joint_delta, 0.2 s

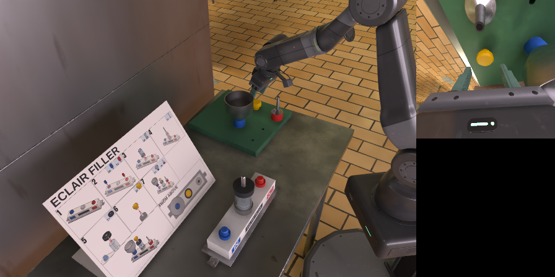R joints 46 36 86 -1 38 3, 408 -456 937, 24 -26 -94, 74 67 0, 60. Torso joints 418. Camera 625 575 1668, -2 -74 -67, -99 8 -7

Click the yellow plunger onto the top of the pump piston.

R500504503500493500500
